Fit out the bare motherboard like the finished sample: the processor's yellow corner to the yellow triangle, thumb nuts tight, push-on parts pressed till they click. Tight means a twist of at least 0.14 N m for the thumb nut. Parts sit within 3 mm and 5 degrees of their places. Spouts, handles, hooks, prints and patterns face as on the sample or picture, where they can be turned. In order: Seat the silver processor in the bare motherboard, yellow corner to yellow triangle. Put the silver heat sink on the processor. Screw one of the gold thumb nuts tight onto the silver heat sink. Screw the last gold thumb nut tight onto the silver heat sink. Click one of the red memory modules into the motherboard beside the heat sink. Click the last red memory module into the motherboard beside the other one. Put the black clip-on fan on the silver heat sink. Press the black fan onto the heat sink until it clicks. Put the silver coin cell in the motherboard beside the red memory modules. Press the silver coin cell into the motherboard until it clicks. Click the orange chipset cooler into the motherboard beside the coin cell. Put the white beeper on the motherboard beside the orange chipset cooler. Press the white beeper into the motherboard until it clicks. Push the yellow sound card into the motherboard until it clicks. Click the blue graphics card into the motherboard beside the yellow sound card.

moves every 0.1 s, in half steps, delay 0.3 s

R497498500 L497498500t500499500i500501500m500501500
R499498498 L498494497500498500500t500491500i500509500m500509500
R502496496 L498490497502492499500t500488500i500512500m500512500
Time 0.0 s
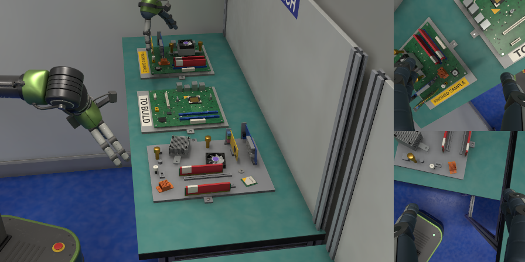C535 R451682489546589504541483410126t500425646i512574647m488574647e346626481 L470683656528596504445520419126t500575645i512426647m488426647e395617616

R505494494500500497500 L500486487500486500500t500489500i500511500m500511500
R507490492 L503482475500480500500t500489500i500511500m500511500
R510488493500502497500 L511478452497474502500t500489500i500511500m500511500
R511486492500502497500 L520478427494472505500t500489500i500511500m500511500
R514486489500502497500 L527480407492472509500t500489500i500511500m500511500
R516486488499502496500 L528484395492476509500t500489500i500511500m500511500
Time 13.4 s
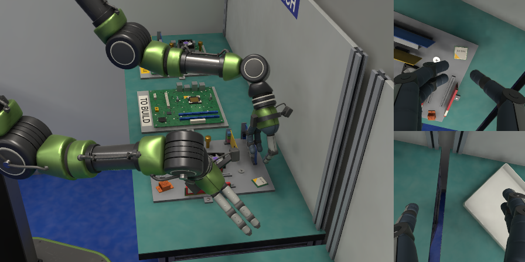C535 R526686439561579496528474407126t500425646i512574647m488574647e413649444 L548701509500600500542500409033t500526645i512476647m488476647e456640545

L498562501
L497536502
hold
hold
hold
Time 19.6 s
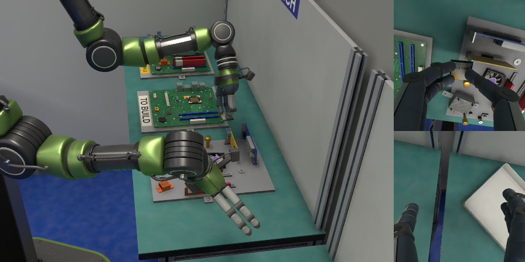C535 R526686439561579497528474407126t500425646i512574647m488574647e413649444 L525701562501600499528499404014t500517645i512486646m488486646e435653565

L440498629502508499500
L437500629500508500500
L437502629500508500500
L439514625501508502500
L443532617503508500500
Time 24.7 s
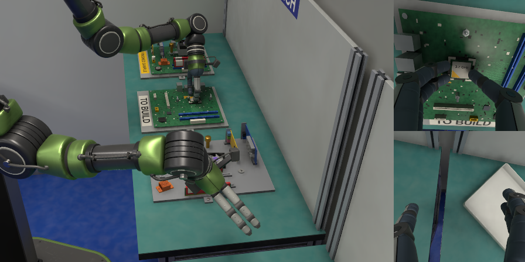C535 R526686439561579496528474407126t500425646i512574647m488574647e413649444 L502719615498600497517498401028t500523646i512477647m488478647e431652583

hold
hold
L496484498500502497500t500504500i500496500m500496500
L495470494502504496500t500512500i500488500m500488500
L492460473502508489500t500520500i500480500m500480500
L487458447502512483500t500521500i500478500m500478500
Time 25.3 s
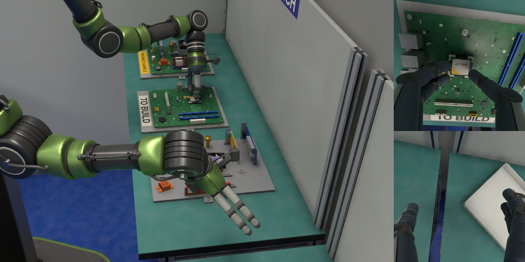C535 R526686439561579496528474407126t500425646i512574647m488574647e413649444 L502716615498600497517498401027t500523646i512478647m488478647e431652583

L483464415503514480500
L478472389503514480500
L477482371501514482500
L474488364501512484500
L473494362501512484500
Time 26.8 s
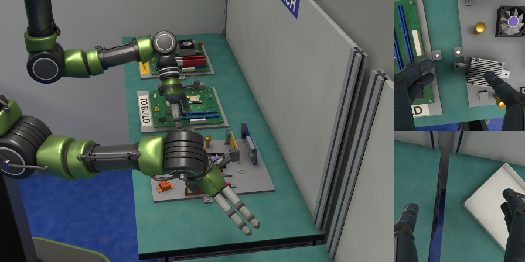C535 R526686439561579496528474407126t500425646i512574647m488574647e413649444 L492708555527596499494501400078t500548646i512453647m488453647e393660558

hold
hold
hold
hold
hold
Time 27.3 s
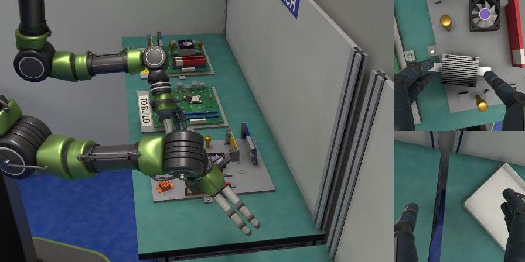C535 R526686439561579496528474407126t500425646i512574647m488574647e413649444 L490712543534594498489502401078t500548646i512453647m488453647e386659559

hold
L498500501
hold
hold
L498500501
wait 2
L500510500
L500520500
L500530500
L500534500
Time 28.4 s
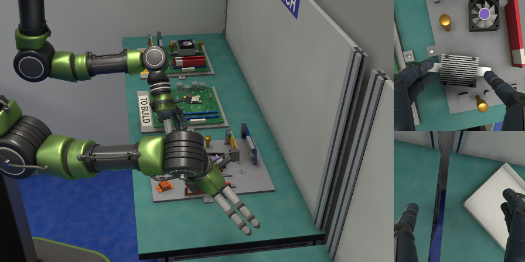C535 R526686439561579496528474407126t500425646i512574647m488574647e413649444 L490713543534594497488501401078t500548646i512453647m488453647e386659559

L498534501
L498530501
L498520501
hold
hold
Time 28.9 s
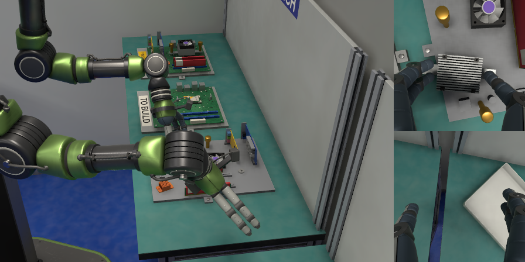C535 R526686439561579496528474407126t500425646i512574647m488574647e413649444 L490718543534594497488501401078t500548646i512453647m488453647e387659559

hold
L497500500
hold
Lt500497500i500504500m500504500
Lt500496500i500505500
hold
Lt500496500i500505500m500505500
Lt500496500i500505500
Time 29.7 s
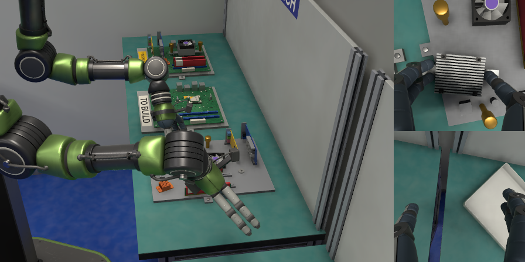C535 R526686439561579496528474407126t500425646i512574647m488574647e413649444 L490721544534594497488501401078t500548646i512453647m488453647e387659559

Lt500496500i500505500m500505500
Lt500500499i500505500m500505500
Li500499500m500505500
Li500499500m500505500
Lt500499500i500501500m500501500
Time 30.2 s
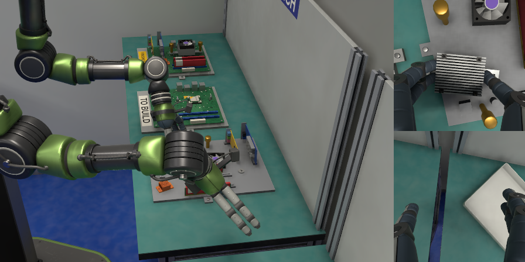C535 R526686439561579496528474407126t500425646i512574647m488574647e413649444 L490721543534594497488502401066t500542646i512460647m488459647e387659559

L500496500t500486499i500511499m500509499
L500486500500498500500t500473495i500520496m500518496
L500472500500494500500t500465491i500526494m500526494
L498466501500484500500i500526494
L498464504500472500500t500466490i500528493m500528493
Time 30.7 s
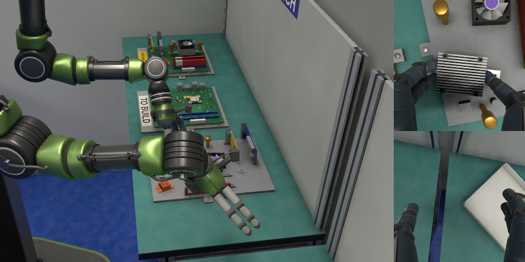C535 R526686439561579496528474407126t500425646i512574647m488574647e413649444 L490721543534594497488501401064t500543645i512462647m488461647e387659559

L497466510500462500500
L499466516500454500500
L501468524502450499500
L504470532502450499500
L507474542500450497500
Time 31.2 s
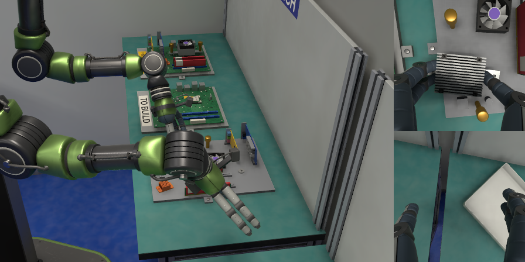C535 R526686439561579496528474407126t500425646i512574647m488574647e413649444 L490716544534594501498502400061t500540645i512462647m488462647e385659559

L506476551499448498500
L509478561499448498500
L509480568500448500500
L511484577502448499500
L513488586502448499500
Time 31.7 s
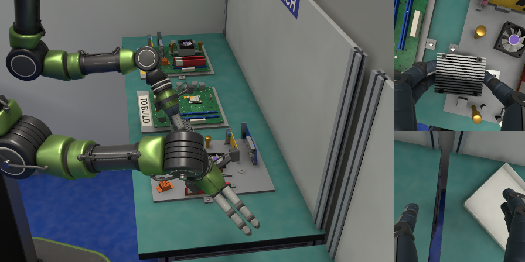C535 R526686439561579496528474407126t500425646i512574647m488574647e413649444 L492710551531594514535502406061t500540645i512462647m488462647e381658559

L514490595502450499500
L515492599502450499500
L513494596502450499500
L514496590500448500500
L516496596500448500500
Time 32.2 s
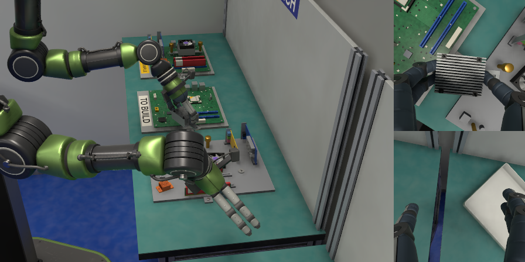C535 R526686439561579496528474407126t500425646i512574647m488574647e413649444 L494708567525594524566502425061t500540645i512462647m488462647e383659558

L516498606500448500500
L517500608502448499500
L515502605502448499500
L513502593502450499500
L513504583502450499500
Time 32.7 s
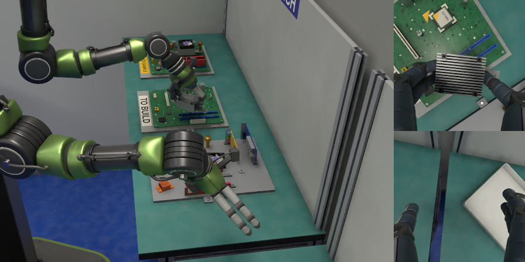C535 R526686439561579496528474407126t500425646i512574647m488574647e413649444 L497708587515594530588502452061t500540645i512462647m488462647e390660557

L512504571502450499500
L509506561502450499500
L506508548502452499500
L505510536502456499500
L504512525502466499500
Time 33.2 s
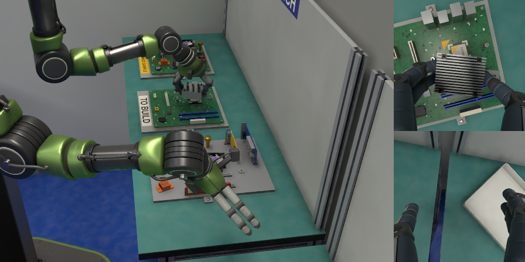C535 R526686439561579496528474407126t500425646i512574647m488574647e413649444 L500709604505594534598501482061t500540645i512462647m488462647e400660560

L502512516500476500500
hold
L498504504
hold
hold
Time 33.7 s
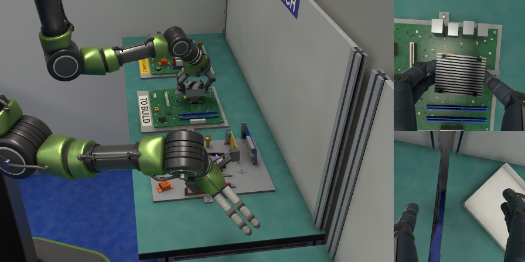C535 R526686439561579496528474407126t500425646i512574647m488574647e413649444 L502712613494594534599501514061t500540645i512462647m488462647e406660562

hold
L499500498501498502500
L499504498
L498508497501498504500
L496510498
L497512500
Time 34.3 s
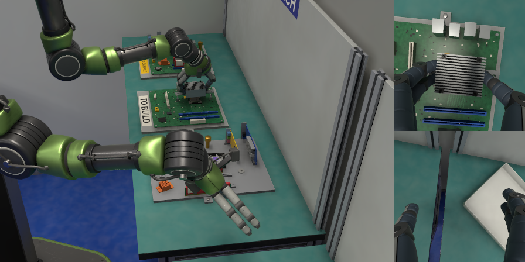C535 R526686439561579496528474407126t500425646i512574647m488574647e413649444 L502712614493594534599501516061t500540645i512462647m488462647e407660562

L497512500
L497514500
L497516500
hold
hold
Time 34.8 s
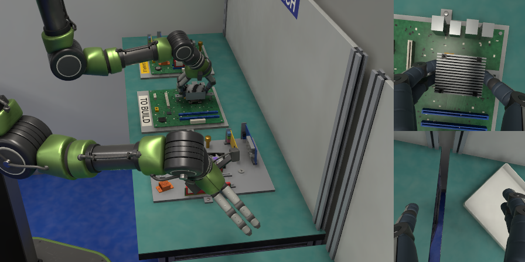C535 R526686439561579496528474407126t500425646i512574647m488574647e413649444 L502715614491594534598503517061t500540645i512462647m488462647e408660563

L499500498
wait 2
Lt500475495i500522496m500522496
Lt500491499i500508499m500508499
L497500500t500501500i500499500m500499500
Lt500502500i500498500m500498500
Lt500503500i500497500m500497500
